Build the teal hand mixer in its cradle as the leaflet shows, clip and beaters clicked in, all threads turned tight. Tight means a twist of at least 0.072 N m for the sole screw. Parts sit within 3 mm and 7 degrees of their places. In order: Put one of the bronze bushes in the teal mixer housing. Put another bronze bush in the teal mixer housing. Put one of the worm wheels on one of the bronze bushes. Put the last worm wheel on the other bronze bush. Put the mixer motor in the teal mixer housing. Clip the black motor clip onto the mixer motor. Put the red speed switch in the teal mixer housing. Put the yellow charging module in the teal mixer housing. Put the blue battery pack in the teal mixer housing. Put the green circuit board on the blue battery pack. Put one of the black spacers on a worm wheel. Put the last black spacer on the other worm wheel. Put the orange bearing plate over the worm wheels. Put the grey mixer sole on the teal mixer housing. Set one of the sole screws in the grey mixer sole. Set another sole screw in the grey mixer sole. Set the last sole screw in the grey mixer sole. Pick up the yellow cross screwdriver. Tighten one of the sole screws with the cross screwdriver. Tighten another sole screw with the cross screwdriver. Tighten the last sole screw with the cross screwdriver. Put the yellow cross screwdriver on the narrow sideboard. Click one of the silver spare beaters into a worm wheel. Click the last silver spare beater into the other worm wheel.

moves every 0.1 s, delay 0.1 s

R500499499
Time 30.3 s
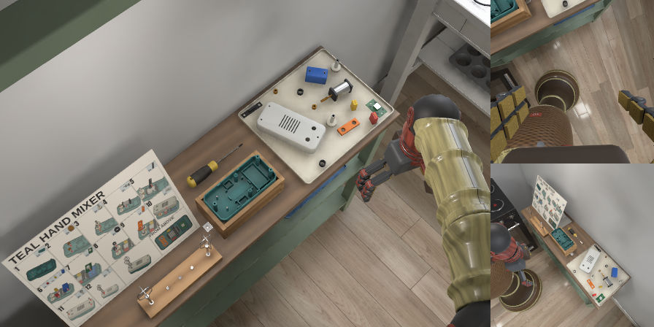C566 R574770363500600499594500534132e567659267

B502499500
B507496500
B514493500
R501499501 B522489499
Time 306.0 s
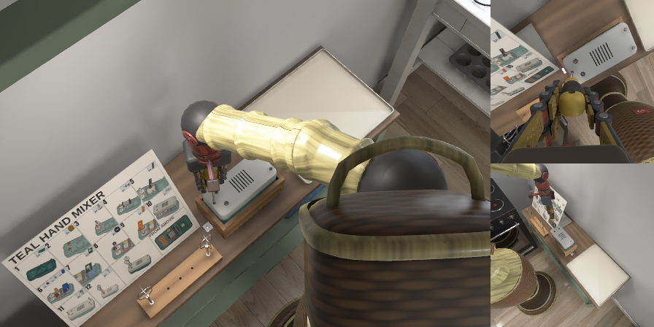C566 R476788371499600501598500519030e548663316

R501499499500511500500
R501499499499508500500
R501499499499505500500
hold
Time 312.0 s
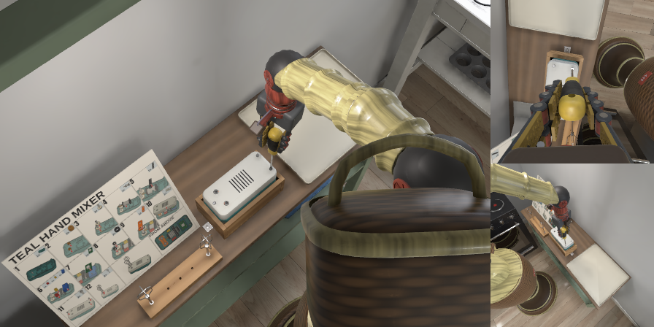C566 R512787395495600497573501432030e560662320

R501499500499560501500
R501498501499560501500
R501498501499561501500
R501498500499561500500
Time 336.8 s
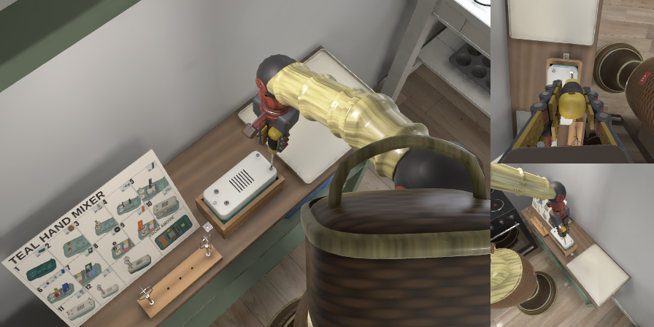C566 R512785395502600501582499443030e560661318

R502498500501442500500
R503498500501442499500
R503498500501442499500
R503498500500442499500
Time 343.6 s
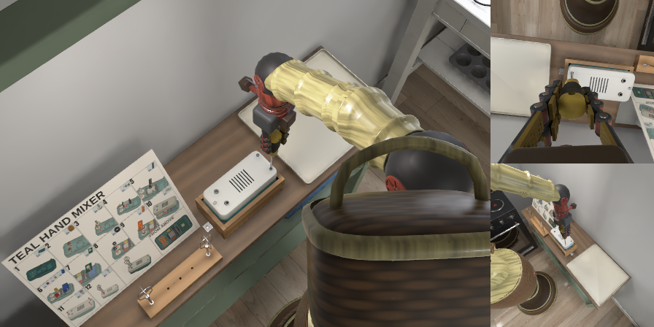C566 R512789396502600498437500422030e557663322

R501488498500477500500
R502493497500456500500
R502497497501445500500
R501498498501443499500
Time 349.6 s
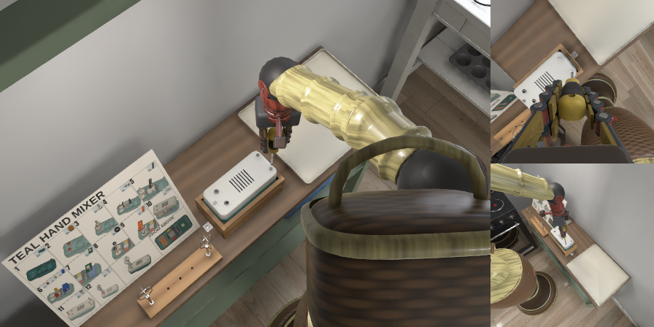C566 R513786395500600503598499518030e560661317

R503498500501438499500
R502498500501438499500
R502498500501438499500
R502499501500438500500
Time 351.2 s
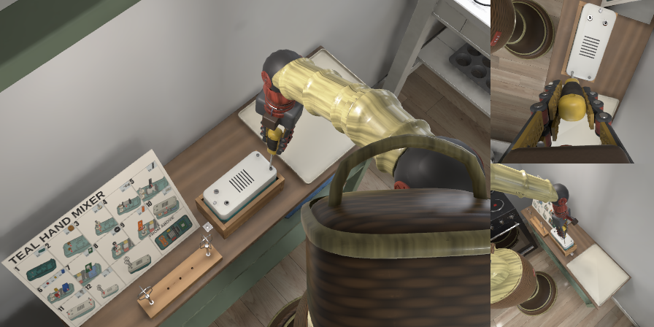C566 R513786396498600498414500551030e560662319

R502511502498502501500
R503508502498522501500
R504502500499546501500
R504498498500559501500
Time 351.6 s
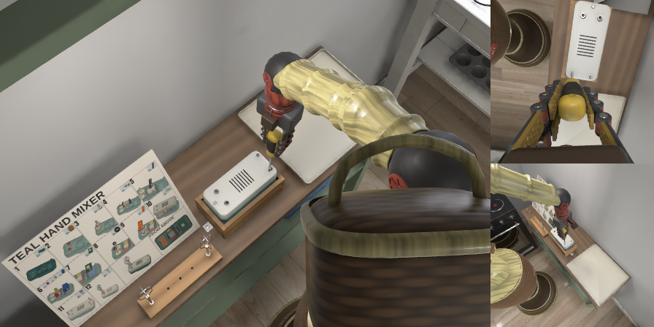C566 R513790397497600496426500568030e559663322

R503498497500561501500
R502498497500562501500
R501498498499562501500
R501499498499561501500
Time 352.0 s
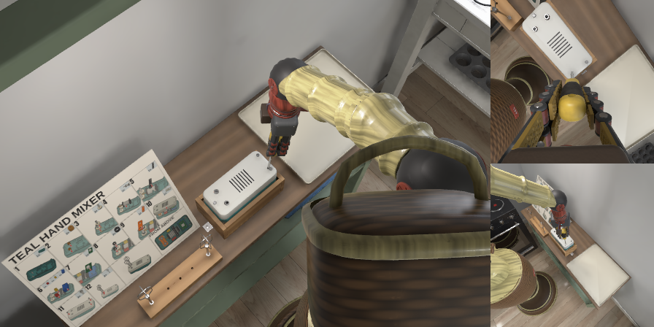C566 R514790396495600501506499600030e560662319

R501498499499559501500
R501498498499559501500
R500498498499559501500
R500498498499559500500
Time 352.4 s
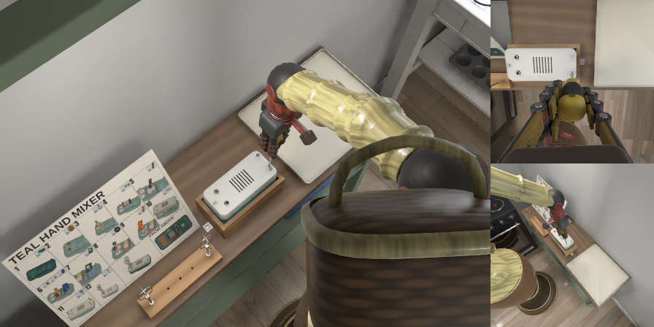C566 R513790395496600504579500561030e561662317

R500498498499559500500
R500499499500559501500
R500499499500559501500
R500498499500560501500
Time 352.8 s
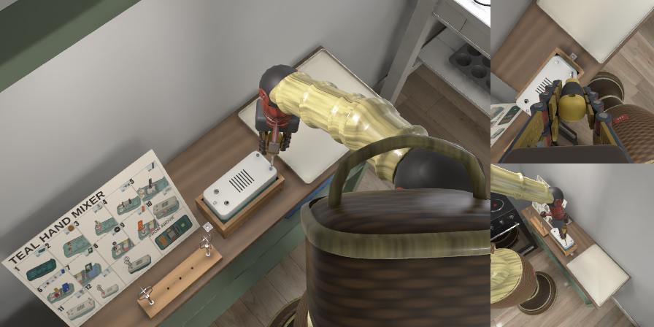C566 R513790395500600505600500492030e560662318

R500498500499561501500
R500498500499562501500
R501499501500562501500
R501498501500562501500
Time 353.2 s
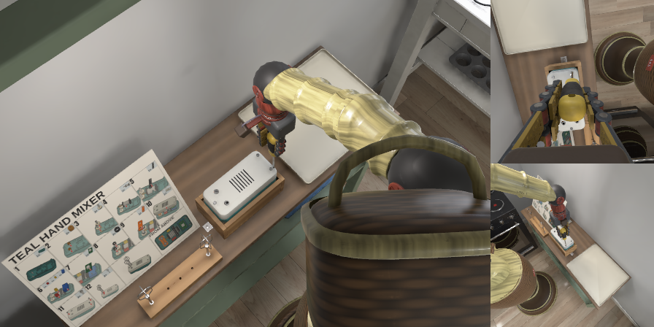C566 R512790395504600502549500413030e558662320

R501498500500562501500
R501498500500562501500
R502499501500562500500
R502499501500546500500
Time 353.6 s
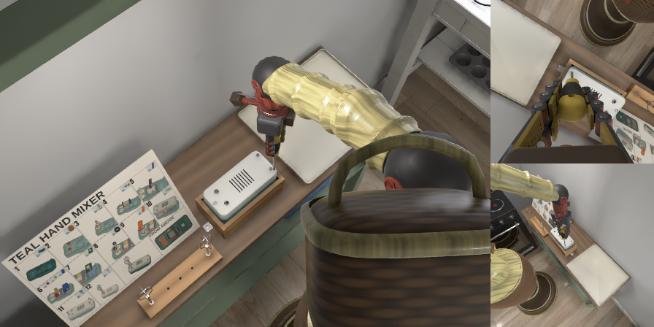C566 R512790396504600499463500407030e557663322

R501498500500523500500
hold
hold
R502497499
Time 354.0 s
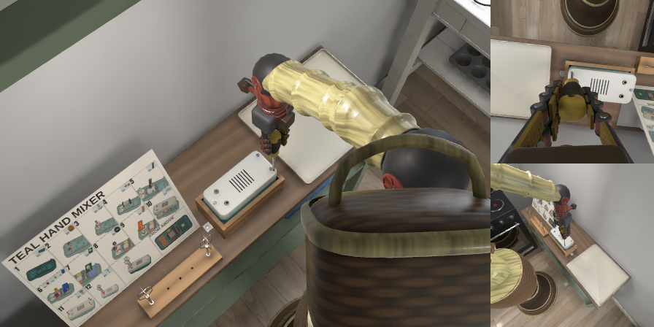C566 R512790396504600497436500423030e557663323

R502491499
R502485499500496501500
R501487499500476500500
R501494498500453499500
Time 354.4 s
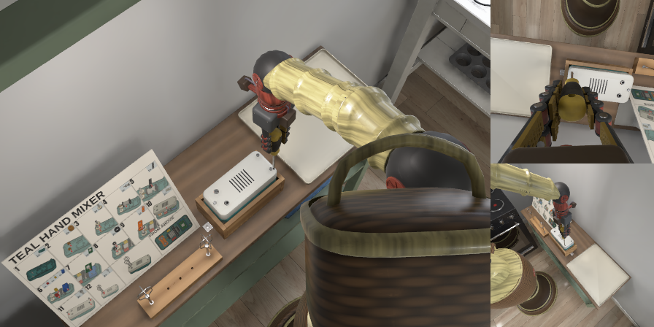C566 R512786396503600498441500420030e558662321

R501498498500440499500
R501498498500438500500
R502498498500439500500
R503498497501439500500
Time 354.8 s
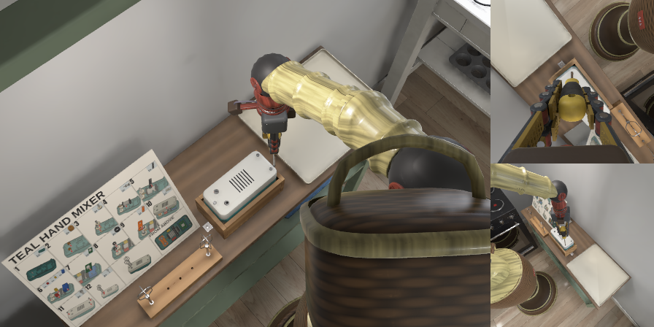C566 R512786395505600501520500402030e558662320

R504498498501438500500
R503498498501438499500
R503498499500438499500
R503498499500439499500
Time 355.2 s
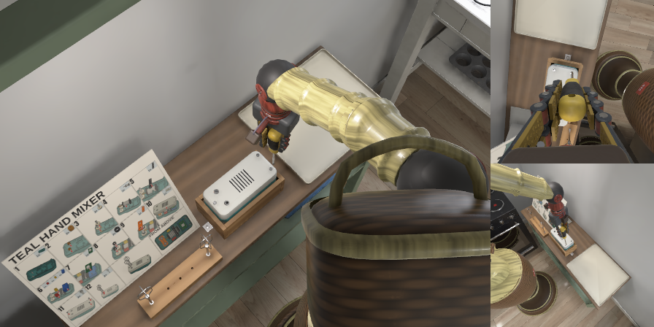C566 R513786395502600505588500453030e560661317

R503498500500440500500
R503498500501440500500
R503498500501440499500
R503498500501441499500
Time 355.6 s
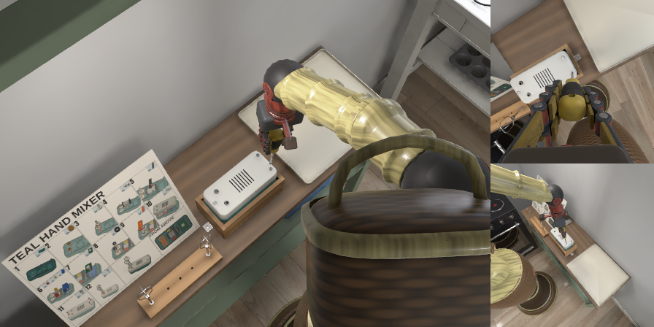C566 R513786395498600504593501537030e561661316

R502498501501441499500
R502498501501441500500
R502498501500440500500
R502499501500439499500
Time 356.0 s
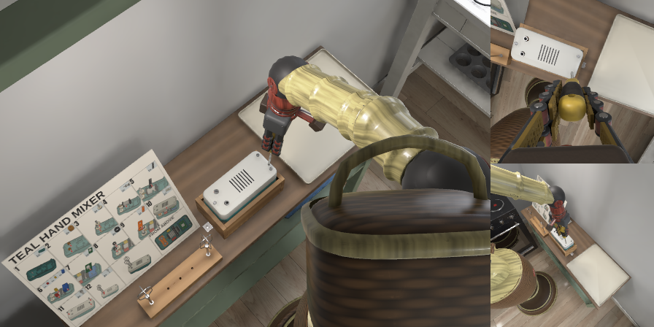C566 R513786395495600502534500594030e562661316

R501499501501438499500
R500499501501438500500
R500498500501438500500
R501498500501439500500
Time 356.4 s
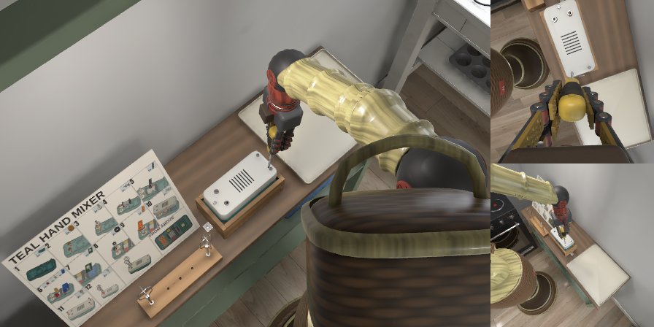C566 R513786396495600497449500586030e560662319

R501498499501456500500
R501498499500480500500
R501498499500495500500
hold
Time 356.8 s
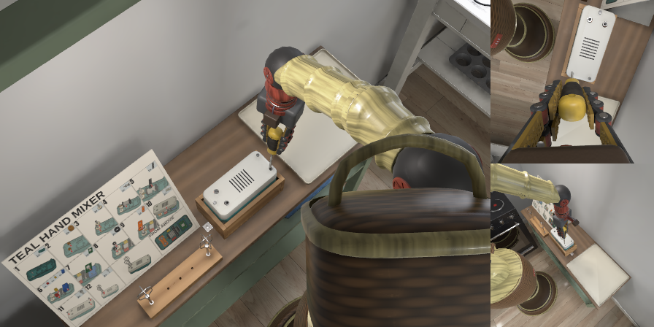C566 R513786396497600496414500550030e560662320

hold
R504499503500501500500
R506499507500503500500
R503504504502502499500
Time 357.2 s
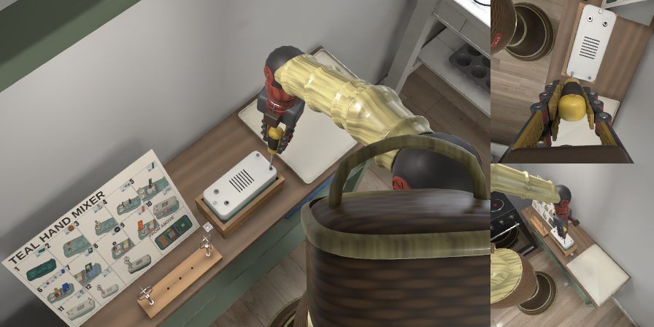C566 R514786397497600496414500551030e559662321

R498511496505499497500
R497511491505515497500
R500504494503540499500
R502504497500557501500
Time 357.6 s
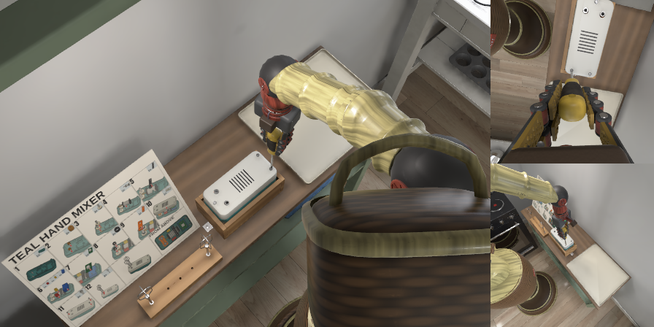C566 R513789396501600502423499564030e559662320

R503504499499562502500
R502504499499562502500
R502504498500562501500
R501504498500563501500
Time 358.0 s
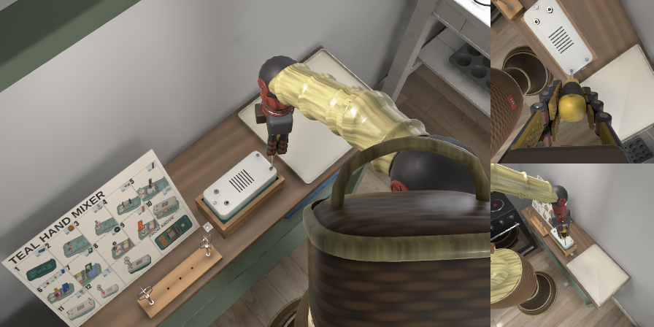C566 R513789396502600500498500600030e558662321

R502504498500563501500
R502504498500563501500
R502504498501563501500
R501504498501563501500
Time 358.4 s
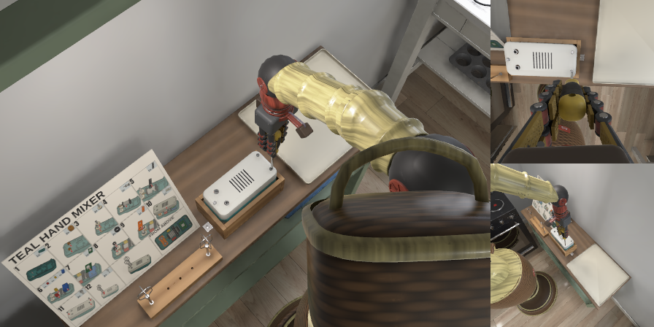C566 R513789396501600499577500564030e558663321

R501504498500563501500
R501504498500562501500
R501504498500562501500
R501504498500563501500
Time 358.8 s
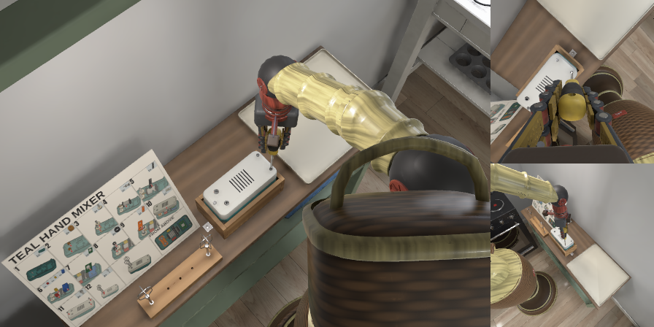C566 R512789396501600500598499482030e558663321

R501504499500563502500
R501504499500563502500
R501504499500563502500
R501503500500563502500
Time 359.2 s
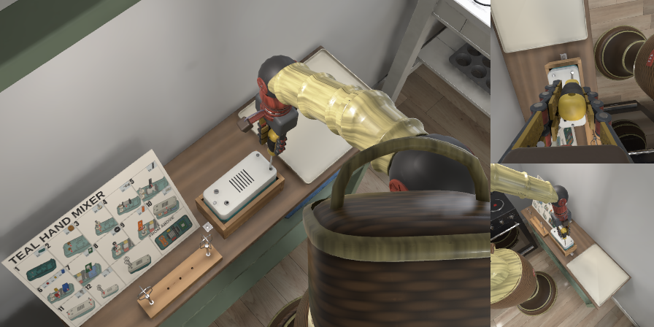C566 R512789396500600499547499412030e558663321

R501503500500562502500
R501503501501562502500
R502503501501562501500
R502503501501545501500
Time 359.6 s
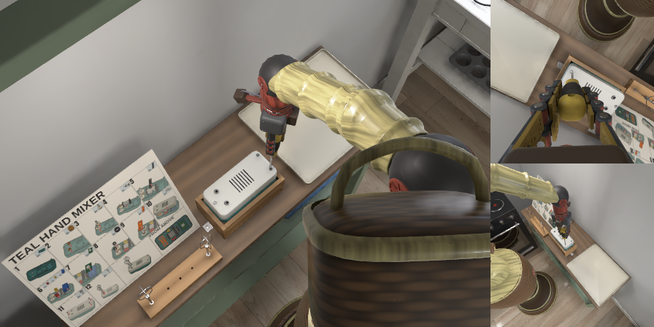C566 R512789396499600499462499407030e558663321

R502503500502521500500
R502503499502506500500
hold
hold
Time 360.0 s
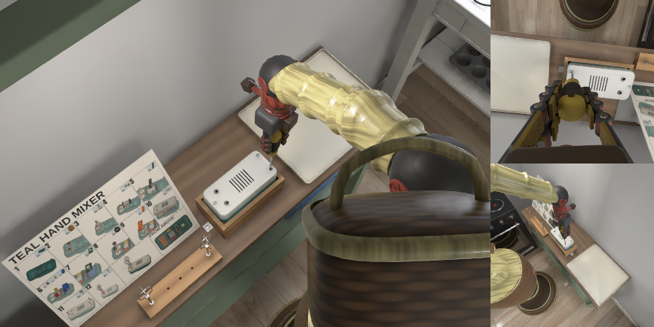C566 R512789396499600500437499423030e558663321

R503500500
R503495500501499500500
R502493500501483499500
R501493498501461499500
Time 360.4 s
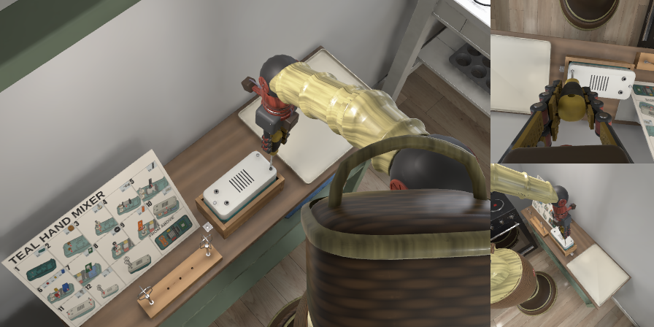C566 R512789397499600500437500423030e559662321

R501496498501447499500
R501498498501443499500
R502498498500443499500
R502499498500443499500
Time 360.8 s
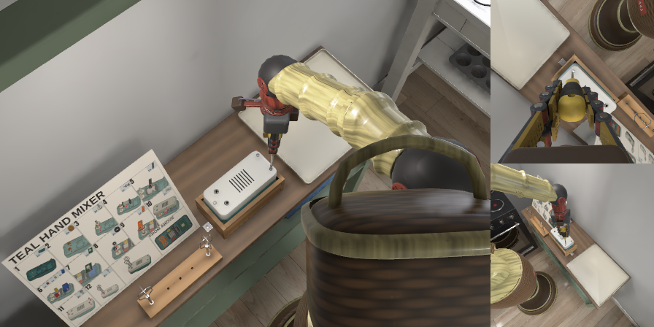C566 R512787396500600501508501400030e559662319

R502498499500443500500
R502498499500442500500
R502498499500442500500
R502499499500442499500
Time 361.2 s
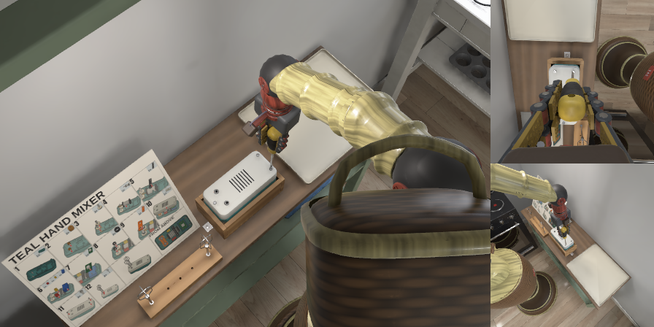C566 R512787396499600500572501430030e559662319

R503499499500442499500
R503498499500442499500
R503498499500443500500
R502498499501443500500
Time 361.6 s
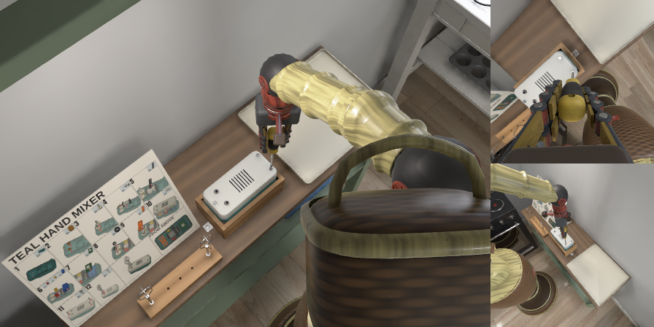C566 R512787396500600499599500516030e559662320

R502498500501442500500
R502498500500443499500
R502499500500459499500
R501499500500481500500
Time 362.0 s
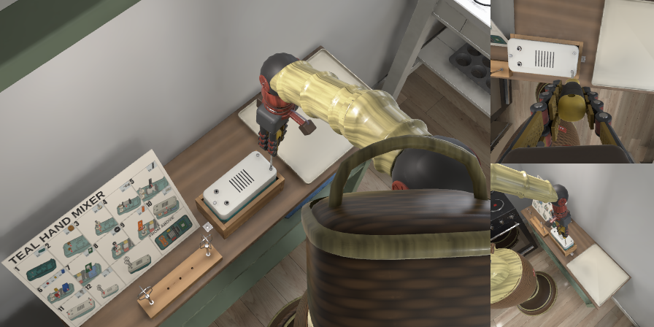C566 R513787396500600499557501582030e559662320

hold
hold
R503499498500501500500
R503501497500502500500
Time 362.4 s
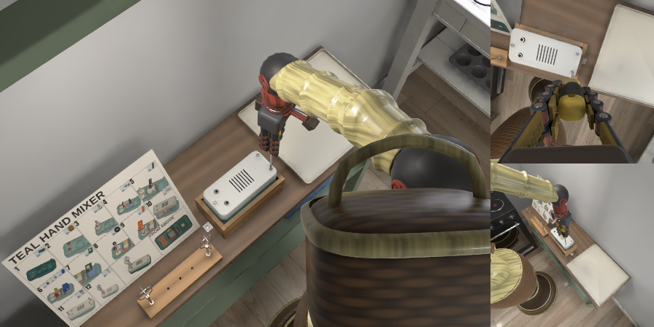C566 R513787396500600499550501587030e559662320

R503504497501501500500
R502506498501502501500
R502504498500521501500
R501501499500543501500
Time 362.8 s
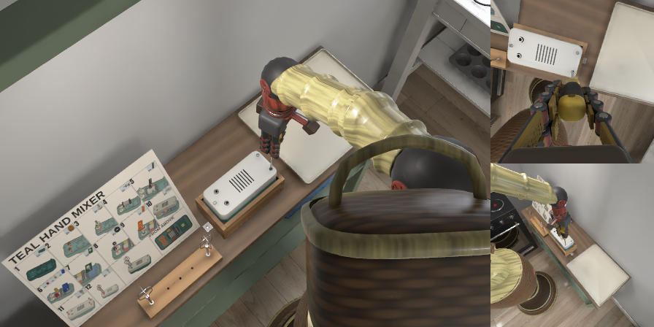C566 R513789395499600500554501584030e559662320

R501501498500555500500
R501500499500558500500
R501500499500558501500
R502498499500500500500
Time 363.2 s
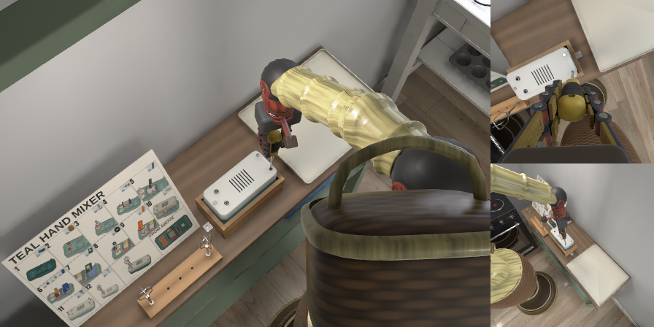C566 R513790395499600500597501523030e559662320

hold
hold
hold
hold
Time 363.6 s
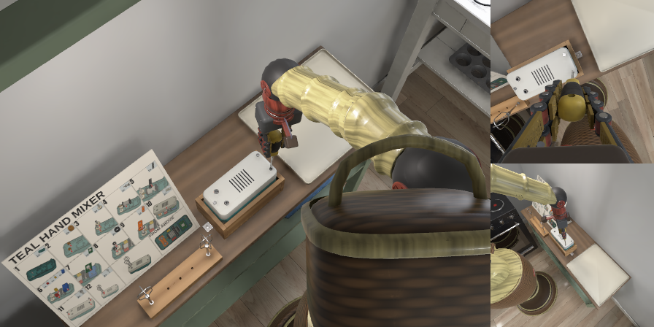C566 R513790395499600500595501533030e559662320

R501498499500501500500
R501499500500507500500
R501500500499514499500
R501501500500516500500
R501501499500514500500
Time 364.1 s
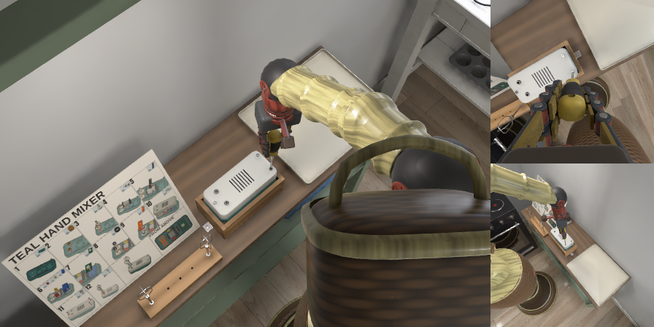C566 R513790395499600500596501526030e559662320

R502501499500511500500
R502501499500509500500
hold
hold
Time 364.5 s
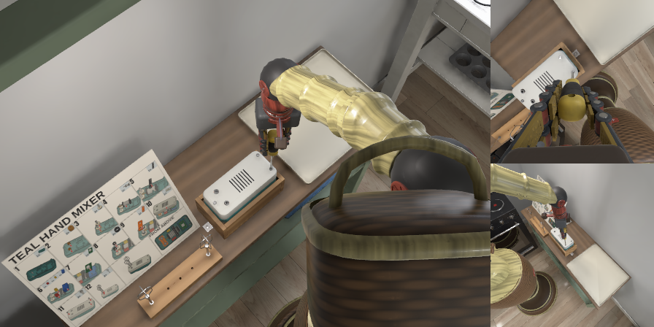C566 R512790395499600500600501508030e559662320

hold
R502499499500495500500
R502498499500489499500
R502495499500491499500
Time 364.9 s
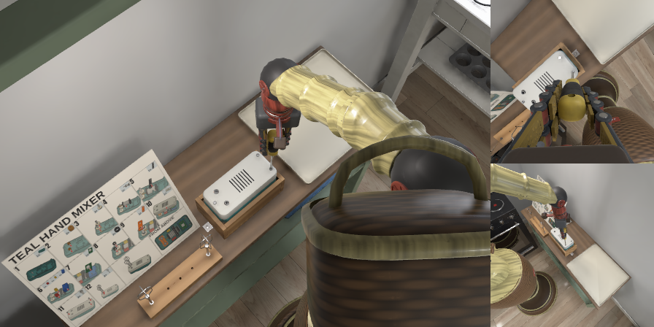C566 R512790395499600500600501509030e559662320

R502491499500496500500
R502489499
R502490499500499500500
R500489500500496500500
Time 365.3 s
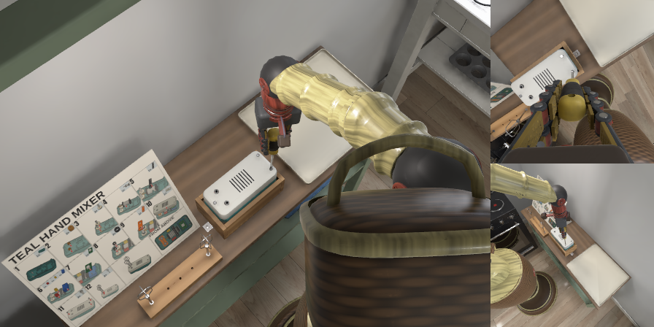C566 R513787395500600500599500517030e560662319

R499488502500490500500
R497490504500475500500
R497493505500460500500
R497496506500450500500
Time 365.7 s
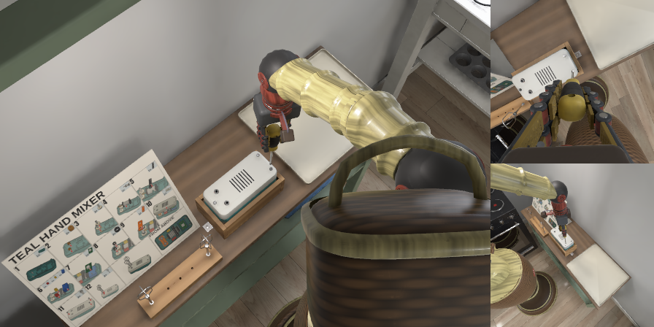C566 R512784396500600500594500534030e560661319

R497496506501447500500
R497497505501445500500
R497497504501444500500
R497497504500444499500
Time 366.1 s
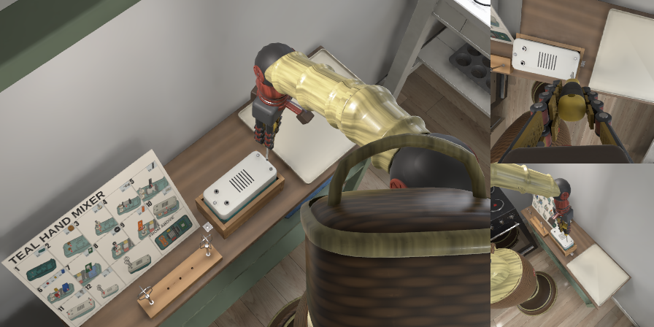C566 R510783398500600499555501584030e558662321

R497498505501444499500
R497498505501444500500
R498498504500444500500
R498498504500444500500
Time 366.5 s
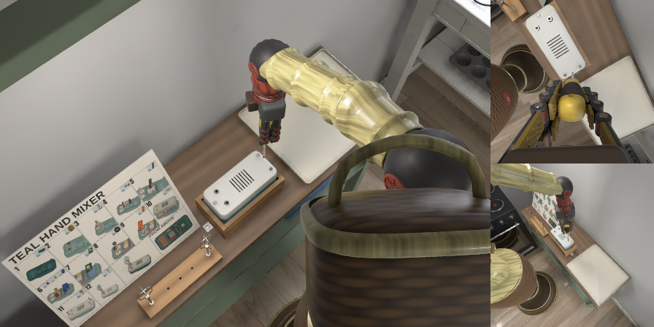C566 R508783401500600500468500595030e557662323

R497499504500444500500
R497499505501444500500
R496499505501445500500
R496500506501449500500
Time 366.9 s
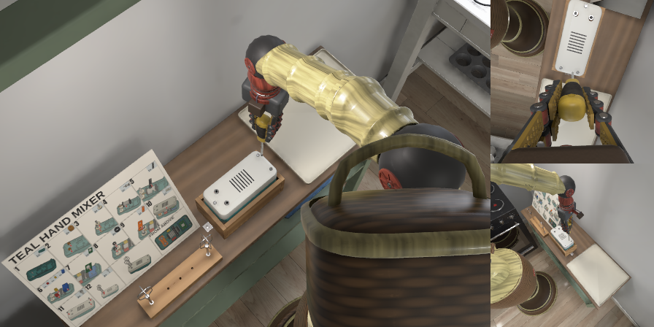C566 R506783403501600499410501543030e555663325

R497501506500455500500
R498504504500470500500
R499506503500485500500
R500504501501495500500
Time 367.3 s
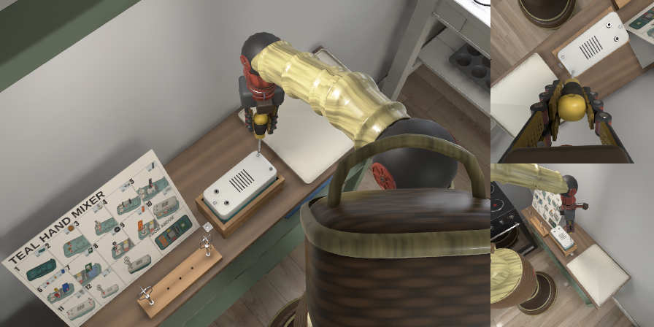C566 R504784406501600500402501483030e554664327

hold
hold
R502498499500500500500
hold
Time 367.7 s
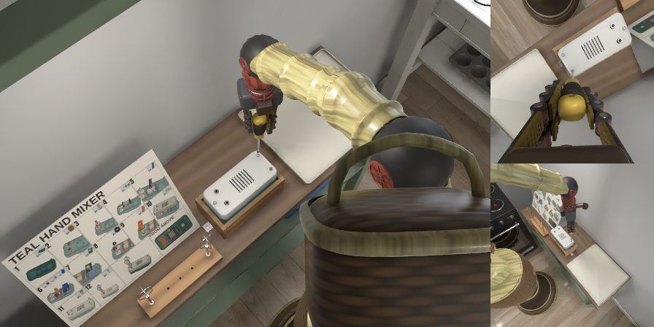C566 R504786406501600501402501478030e553664328

R501499500
R501501499
R502502499
R502504498
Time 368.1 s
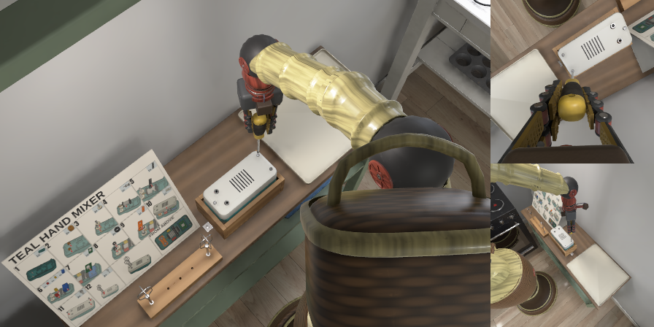C566 R504786406501600500402501478030e553665328

R502505499
R502507499500504500500
R502504499499524500500
R502501499499545500500
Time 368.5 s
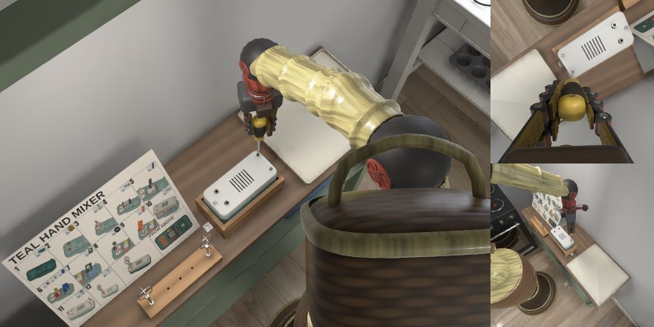C566 R504788406501600500402501478030e552665329

R502501499499557500500
R502501498500560500500
R502501498500561501500
R502502498500561501500
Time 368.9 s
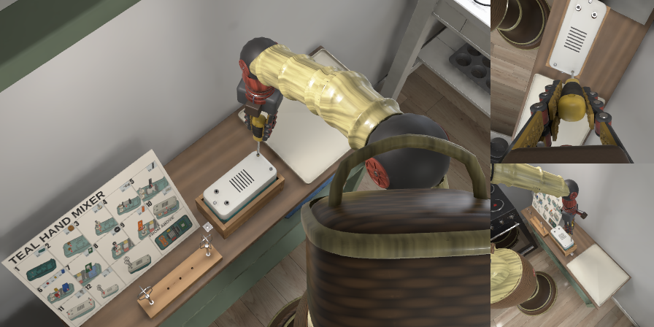C566 R504789406501600500413501550030e552665330

R502501499499561501500
R502501499499561501500
R502501499499561501500
R501501498500561501500
